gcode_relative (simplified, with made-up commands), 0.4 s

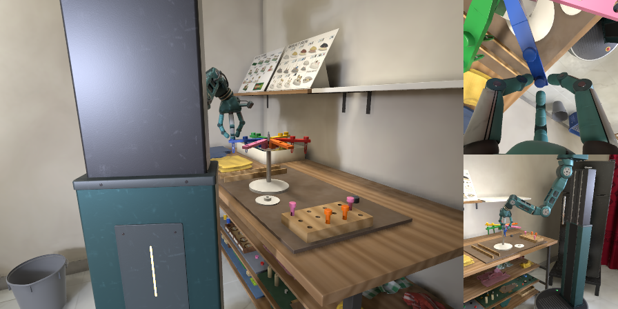R 512 -153 243, 1 -5 -100, -54 84 -5, 29, tips 0 -24 152, 19 11 152, -19 11 151. Base. Camera -591 -144 401, 98 0 -21, -1 -100 -3

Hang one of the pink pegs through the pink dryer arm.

G91 G1 X-41.7 Y-47.8 Z30.9 A2.6 B0.5 C-4.9 S31.9
M100 (thumb) 0.0 -1.1 1.0
M100 (index) 0.9 1.1 0.6
M100 (middle) -1.1 0.2 0.6
